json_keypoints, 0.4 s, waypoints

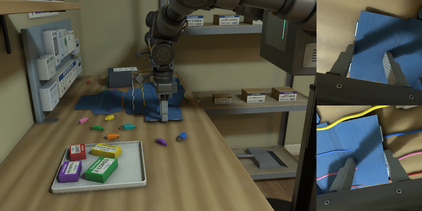R 579 -300 17, 0 -3 -100, 12 -99 3, 52. L 525 141 18, -1 2 -100, 13 -99 -2, 52. Base. Camera 487 1054 371, 6 -94 -33, -100 -5 -2
{"right": {"points": [578.6, -296.3, 137.2, 574.6, -263.7, 16.3, 582.9, -335.4, 18.2]}, "left": {"points": [525.8, 138.5, 137.5, 529.5, 105.5, 16.7, 520.0, 177.2, 18.4]}, "base": [0.0, 0.0, 0.000]}

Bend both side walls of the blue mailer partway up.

{"right": {"points": [577.5, -277.9, 160.0, 573.2, -248.9, 38.5, 581.9, -317.9, 41.7]}, "left": {"points": [527.8, 121.5, 161.5, 530.8, 91.4, 40.2, 522.2, 160.7, 42.9]}, "base": [-0.1, 0.0, 0.000]}
